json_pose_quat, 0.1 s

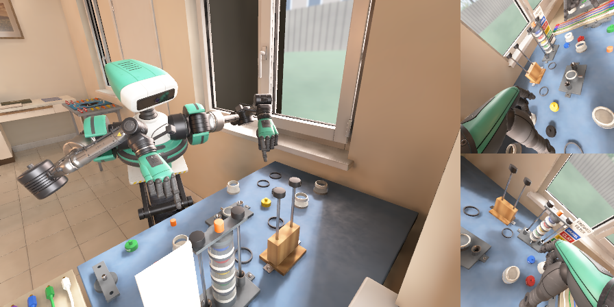R 540 -5 196, 1 0 -100, 94 34 1, 72, tips 15 -12 123, 15 106 124, 6 43 75, -10 40 66, -21 39 60. L 388 400 193, 0 0 -100, -94 33 0, 72, tips 15 12 123, 15 -106 124, 6 -44 74, -10 -40 67, -21 -39 60. Base. Camera 1146 -37 583, -85 33 -41, 38 92 -5
{"right": {"position": [0.540, -0.005, 0.196], "rotation": [0.004, 0.574, 0.819, 0.003], "gripper": 0.072, "thumb": [0.015, -0.012, 0.123], "index": [0.015, 0.106, 0.124], "middle": [0.006, 0.043, 0.075], "ring": [-0.010, 0.040, 0.066], "little": [-0.021, 0.039, 0.060]}, "left": {"position": [0.388, 0.400, 0.193], "rotation": [0.002, 0.578, -0.816, 0.002], "gripper": 0.072, "thumb": [0.015, 0.012, 0.123], "index": [0.015, -0.106, 0.124], "middle": [0.006, -0.044, 0.074], "ring": [-0.010, -0.040, 0.067], "little": [-0.021, -0.039, 0.060]}, "base": [0.000, 0.000, 0.000]}

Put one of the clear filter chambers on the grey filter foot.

{"right": {"position": [0.542, -0.002, 0.179], "rotation": [0.004, 0.569, 0.822, 0.002], "gripper": 0.065, "thumb": [0.015, -0.005, 0.124], "index": [0.015, 0.099, 0.125]}, "left": {"position": [0.393, 0.408, 0.176], "rotation": [0.002, 0.616, -0.787, 0.002], "gripper": 0.065, "thumb": [0.015, 0.005, 0.124], "index": [0.015, -0.099, 0.125], "ring": [-0.010, -0.040, 0.066]}}
